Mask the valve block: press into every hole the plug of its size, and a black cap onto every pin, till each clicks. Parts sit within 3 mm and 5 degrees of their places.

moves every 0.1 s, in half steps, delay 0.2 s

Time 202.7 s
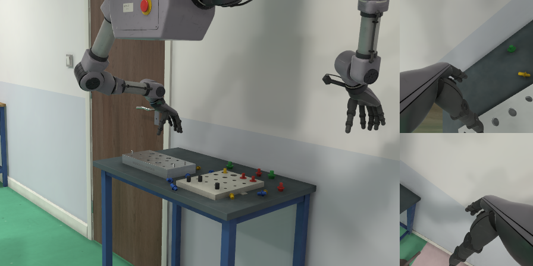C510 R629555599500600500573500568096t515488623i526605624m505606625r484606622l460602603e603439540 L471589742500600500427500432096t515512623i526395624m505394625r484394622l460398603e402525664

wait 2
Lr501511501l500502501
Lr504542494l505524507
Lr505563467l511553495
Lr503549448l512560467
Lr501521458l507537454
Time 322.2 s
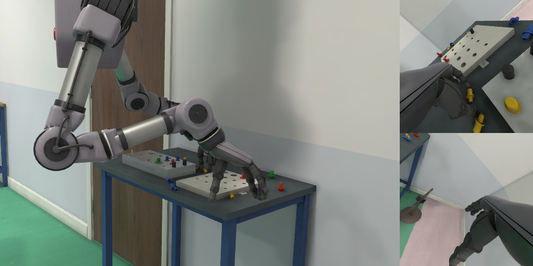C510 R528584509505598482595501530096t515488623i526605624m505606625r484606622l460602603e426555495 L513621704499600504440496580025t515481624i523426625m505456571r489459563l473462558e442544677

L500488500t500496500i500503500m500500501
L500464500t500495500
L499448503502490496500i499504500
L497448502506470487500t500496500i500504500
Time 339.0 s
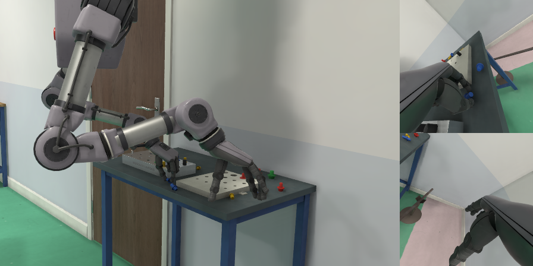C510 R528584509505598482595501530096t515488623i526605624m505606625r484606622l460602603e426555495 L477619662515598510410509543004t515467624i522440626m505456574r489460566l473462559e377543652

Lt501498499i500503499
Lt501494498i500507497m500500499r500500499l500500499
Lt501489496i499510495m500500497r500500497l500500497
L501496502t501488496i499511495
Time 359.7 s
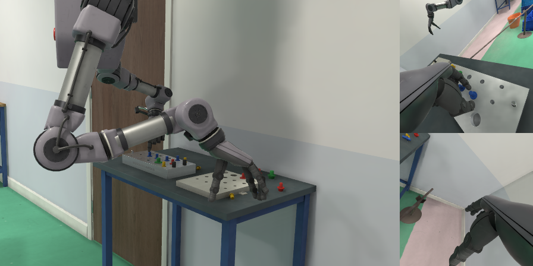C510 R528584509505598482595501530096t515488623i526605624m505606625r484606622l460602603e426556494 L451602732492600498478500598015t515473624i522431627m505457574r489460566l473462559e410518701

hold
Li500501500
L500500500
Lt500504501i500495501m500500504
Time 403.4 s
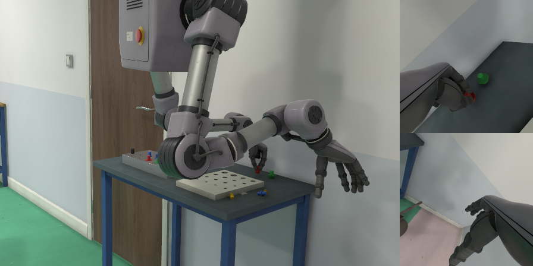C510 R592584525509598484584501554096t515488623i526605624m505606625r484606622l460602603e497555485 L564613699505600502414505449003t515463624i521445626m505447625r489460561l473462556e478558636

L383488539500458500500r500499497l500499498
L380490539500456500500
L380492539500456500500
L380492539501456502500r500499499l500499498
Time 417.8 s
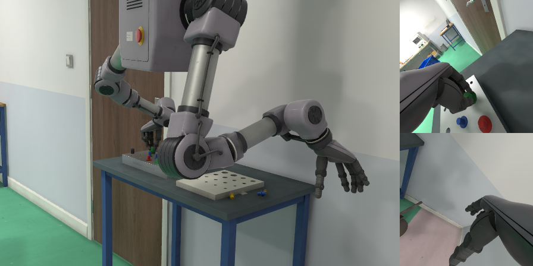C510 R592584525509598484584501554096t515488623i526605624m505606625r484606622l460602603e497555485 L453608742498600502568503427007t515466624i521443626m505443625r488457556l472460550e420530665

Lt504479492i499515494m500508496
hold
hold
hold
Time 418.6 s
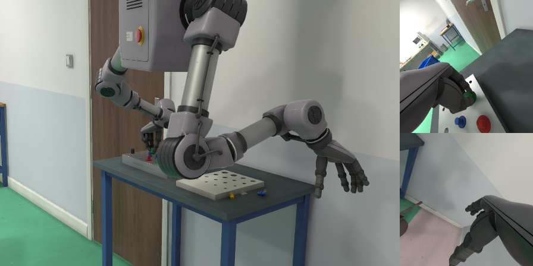C510 R592584525509598484584501554096t515488623i526605624m505606625r484606622l460602603e497555485 L453610742498600502568503427007t515466624i521443626m505443625r488457556l472460550e421532664

Lt503474489i499514494m500511494
Lt504473489i499514494
L501520494
L501510494
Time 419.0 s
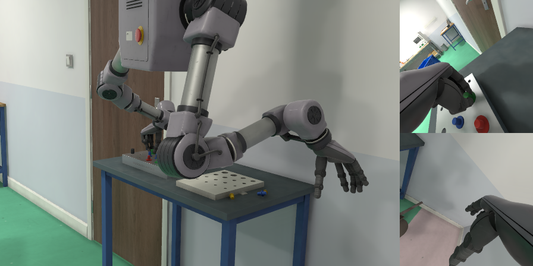C510 R592584526509598484584501554096t515488623i526605624m505606625r484606622l460602603e497555485 L453611742498600502568503427007t514466623i521445625m505443624r488457556l472460550e422533663

L501500497
L502492499
L502490499
hold
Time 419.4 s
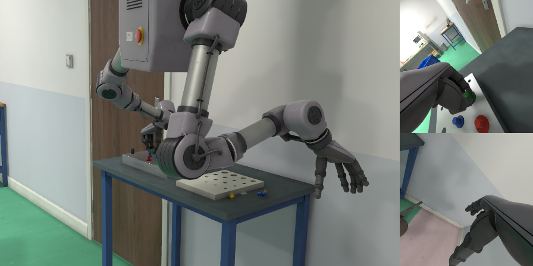C510 R592584525509598484584501554096t515488623i526605624m505606625r484606622l460602603e497556485 L453611742498600502569503427007t514465623i521444625m505443625r488457556l472460550e421532664

L501492502
hold
Lt503481493i499513495m500510495
L501494502t501493498i500504499m500504499
L501496502t500500499i500499500m500499500
Lt500500499
L501498502t500500499i500499500m500499500
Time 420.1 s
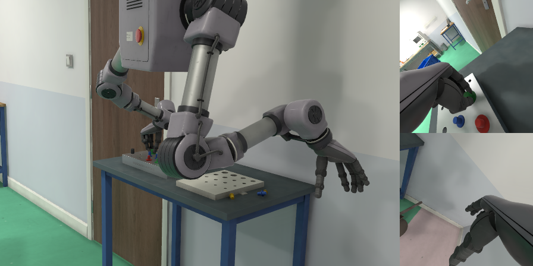C510 R592584525509598484584501554096t515488623i526605624m505606625r484606622l460602603e497555485 L453610742498600502569503427008t514466624i521442626m505442625r488457556l472460550e421532664

L500498500t500501500m500499499
L500494500t500502500i500497499m500497499
L500480500t500506500i501492499m500493499r500501503l500501503
L500468500t501507500i501492499m500493500r500501505l501502505
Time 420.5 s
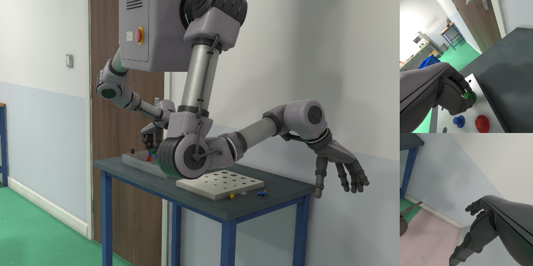C510 R592584525509598484584501554096t515488623i526605624m505606625r484606622l460602603e497555485 L453610742498600502568503427013t514468623i522440626m505439625r488457556l472460550e421531664

L498464501t501504501m500496501r500501505l501503506
L500468500r500501505l500501505
L502480499t500500501r500501505l500500504
Lr500501504
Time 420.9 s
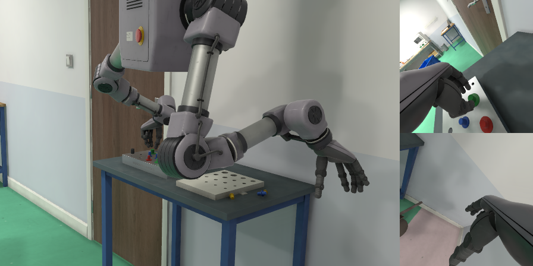C510 R592584525509598484584501554096t515488623i526605624m505606625r484606622l460602603e497555485 L453604742498600503568503427026t515474624i522432625m505432625r488458561l473463556e417524668

L500500500
Lr500501501
Li500500501
Lt500504501i500495502m500504498
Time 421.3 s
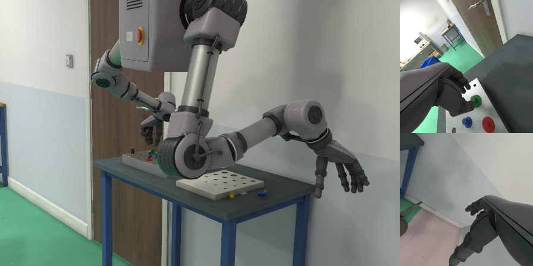C510 R592584525509598484584501554096t515488623i526605624m505606625r484606622l460602603e497555485 L453602742498600502568503427026t515474625i522432625m505433625r489460566l473462559e416523669

Lt500516502i502483503m500516486
Lt500529501i503472501m500521469
Lt500532498i503471498m500517459
Lt500523496i502481496m500507467
Lm500502484
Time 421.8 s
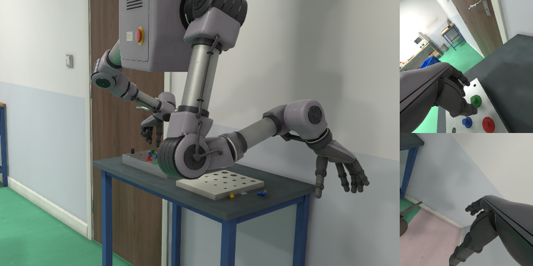C510 R592584525509598484584501554096t515488623i526605624m505606625r484606622l460602603e497555485 L453602742498600502568503427050t515496627i525408628m505453601r489460566l473462559e416523669

Lm500501494
Lm500500497
L502500496500502500500t500499500i500500499
L520500480501514497500t501495501i500504500
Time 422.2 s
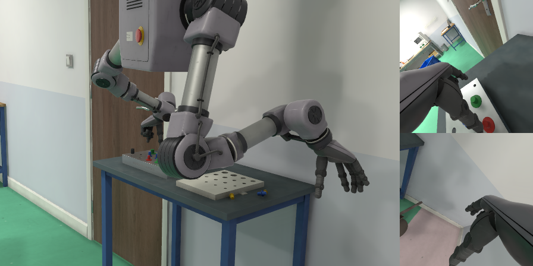C510 R592584525509598484584501554096t515488623i526605624m505606625r484606622l460602603e497555485 L453602742498600502568503427069t515512623i526398626m505457576r489460566l473462559e416523669

L543502460503526493500t500492502i499506500
L562504444504536491500t500490501i499506499
L572506435504544488500t500489500
L583506426503552486500t500489500i499505499
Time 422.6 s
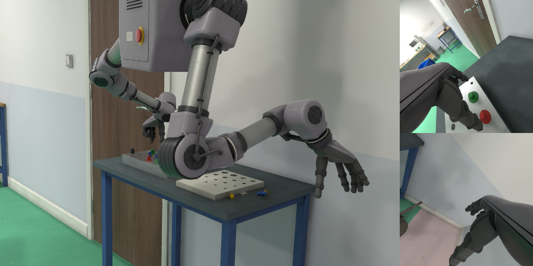C510 R592584525509598484584501554096t515488623i526605624m505606625r484606622l460602603e497555485 L459602737501600504559502419060t515506624i525406627m505456575r489460566l473462559e413522666

L589506420500554486500t500490500i499507500
L595506415499556484500t500490500i499510500
L596506417498558482500t500489500i499511500
L598508416496560483500t500490500i499510500
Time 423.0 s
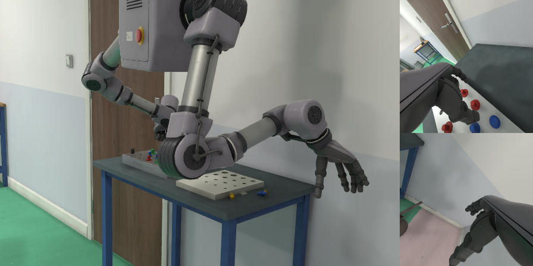C510 R592584525509598483584501554096t515488623i526605624m505606625r484606622l460602603e497555485 L477603721512599503527500404042t515492625i524414626m505456575r489460566l473462559e409528656

L598506416496558483500t500491500i499510500
L599506418494558483500t500493500i499510500
L598506419492558484500t500492500i500506500
L598506419490558485500t500497500i500505500
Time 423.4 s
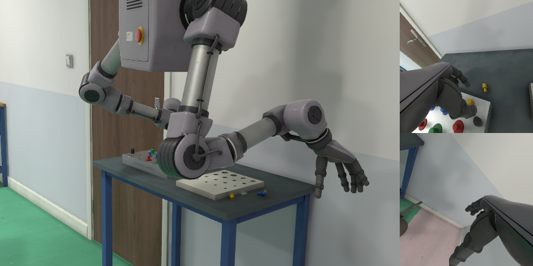C510 R592584525509598483584501554096t515488623i526605624m505606625r484606622l460602603e497555486 L500605701523597492480497402021t515479625i523429626m505456575r489460566l473462559e412539644

L601506417489560486500t500496500
L602506418488560489500t500497499i499506499m500500499
L600506419486558490500t500491498i499510497m500500497r500499498l500500499
L604506417485560491500t500499500i500499500m500500499r500500501l500500501
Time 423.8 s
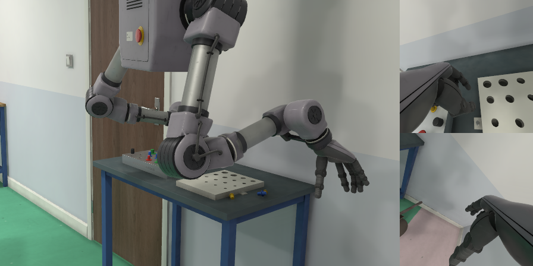C510 R592584525510598483584501554096t515488623i526605624m505606625r484606622l460602603e497555486 L517606685525594478446494416015t515475625i522434626m505456575r489460566l473462559e423549635

L605506416485560491500i500496501m500500501r500500501
L604504417484560494500
L605506416482560495500
L605506416482560497500
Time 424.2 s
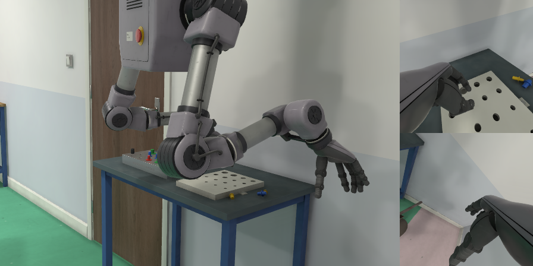C510 R592584525510598483584501554096t515488623i526605624m505606625r484606622l460602603e497555486 L538607668517590460417492445011t515472624i522435626m505456574r489460566l473462560e442558630

L603508420483556499500
L591516427486550500500
L579526435488544500500
L550538459493528500500
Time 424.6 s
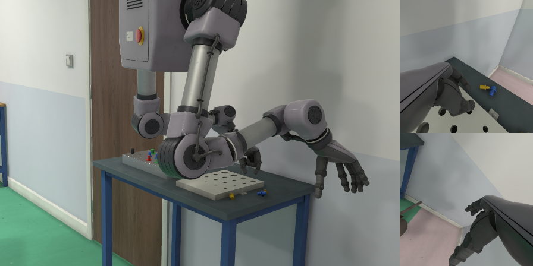C510 R592584525510598483584501554096t515488623i526605624m505606625r484606622l460602603e497555486 L558608650499584447402489484012t515473624i522435626m505456574r489460566l473462560e471561627

L523542480496514500500
L504530495
hold
hold
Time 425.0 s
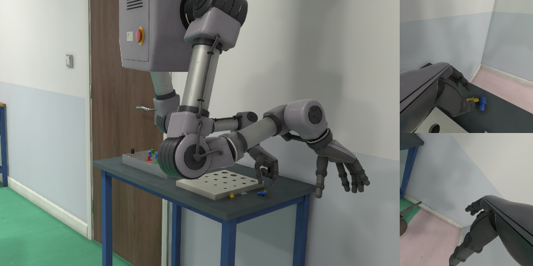C510 R592584525510598483584501554096t515488623i526605624m505606625r484606622l460602603e497555486 L566616643489582443401488502012t515473624i522435626m505456574r489460566l473462560e483559627

hold
hold
hold
hold
L500512500
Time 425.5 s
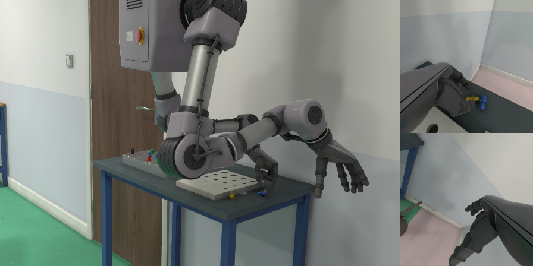C510 R592584525509598484584501554096t515488623i526605624m505606625r484606622l460602603e497555485 L567616643489582443401488502012t515473624i522435626m505456574r489460566l473462560e483559627

L500524500
L499528498
L500524500
L498516501
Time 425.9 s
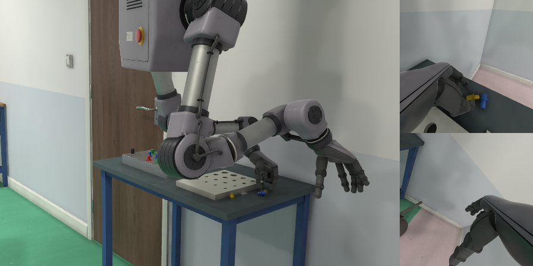C510 R592584525509598484584501554096t515488623i526605624m505606625r484606622l460602603e497555485 L567620643489582443401488502012t515473624i522435626m505456574r489460566l473462560e484559627

hold
L498502501
Li500499500
Lt500497500i500502500
Lt500494500i500505500
hold
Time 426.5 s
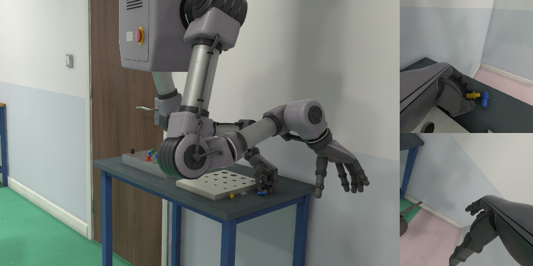C510 R592584525509598484584501554096t515488623i526605624m505606625r484606622l460602603e497555485 L567622643489582443401488502012t515473624i522435625m505456574r489460566l473462560e484558628

Lt500495500i500506500
Lt499495500i499505500
Lt499495500i499505500
Lt499493500i499506500
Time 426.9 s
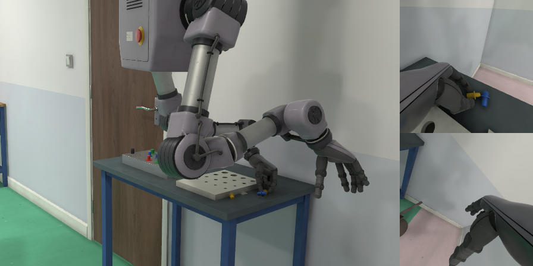C510 R592584525509598484584501554096t515488623i526605624m505606625r484606622l460602603e497555485 L566622643489582443401488502004t516468625i522441626m505456574r489460566l473462560e484558628

Lt499492499
Lt500493498i500504498l500500499
Lt500489496i499508496m500500497r500500498l500500498
L499500498t500485494i499512494r500500497l500500497
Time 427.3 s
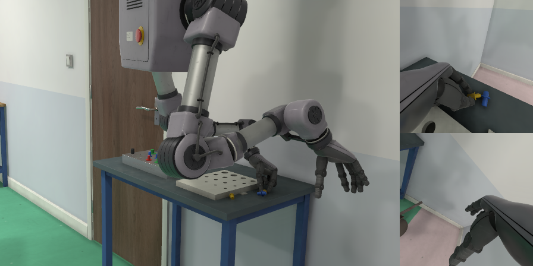C510 R592584525509598484584501554096t515488623i526605624m505606625r484606622l460602603e497555485 L566622643489582443401488502001t516466626i521444627m505456574r489460566l473462560e484558628

L493478504502496499500m500500497r500500497
L486454511506494498500i499512495m500500497r500500497l500500498
L468432525511492498500t503491498i499509497m500500497r500500497l500500498
L455426538515488498500t504490498i499510497m500500497r500500497l500500498
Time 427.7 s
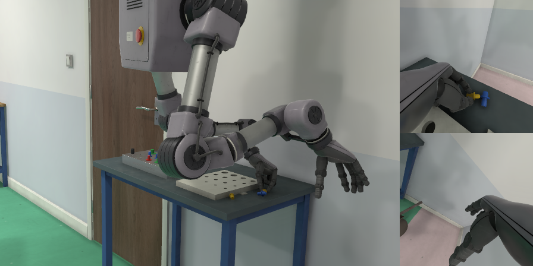C510 R592584525509598484584501554096t515488623i526605624m505606625r484606622l460602603e497555485 L566619644491582444401488500000t513464624i521445625m505456571r489460563l473462557e480559627

L436438555522482498500t505488497i499512496m500500497r500500497l500500498
L418456569527476497500t504487496i499513495m500500497r500499497l500500498
L406474576529474498500m500500497r500499497l500499498
L402486581532472498500m500500497l500499498
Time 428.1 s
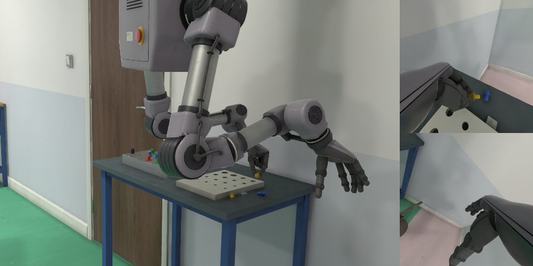C510 R592584525509598484584501554096t515488623i526605624m505606625r484606622l460602603e498555485 L553605655499591457401492485000t514464625i521444626m505456566r489460559l473462554e463561628

L400492585536470501500r500499498l500499498
L400496585535470503500
L400498585535470503500t504487496m500499499r500498499l500499499
L398500586537470505500
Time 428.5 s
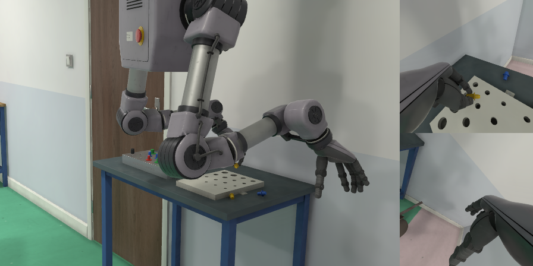C510 R592584525509598484584501554096t515488623i526605624m505606625r484606622l460602603e498555485 L536603671505597478406497467000t514464625i521445626m505456564r488458556l472461552e438556634

L398500586536470508500
L401502587537470510500
L402502589536470512500
L403502586536468515500
